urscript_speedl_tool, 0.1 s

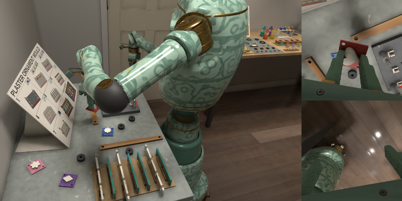R -62 688 1331, 0 100 0, 14 0 99, 110. L -191 562 742, 1 100 0, 32 0 95, 27. Base. Camera 679, 5 58 82, 100 -8 0

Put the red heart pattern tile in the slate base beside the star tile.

speedl(in_tool([0.000, 0.000, 0.000, 0.00, 0.00, 0.00]), a=5) # right
rq_move(0) # right
speedl(in_tool([0.046, 0.265, 0.003, -0.04, 0.02, 1.68]), a=5) # left
rq_move(254) # left
set_base([0.000, 0.000, 0.00])
